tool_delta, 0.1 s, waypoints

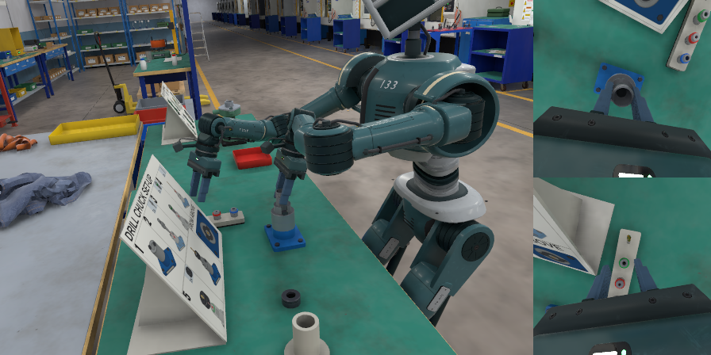R -237 501 1093, -29 94 -20, -59 -2 81, 42. L 5 480 1000, -30 95 -10, -31 0 95, 32. Base. Camera 1406, -3 39 92, 100 7 0

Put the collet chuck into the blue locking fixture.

R494500528500500500500 L500500499500500500468 B500500500
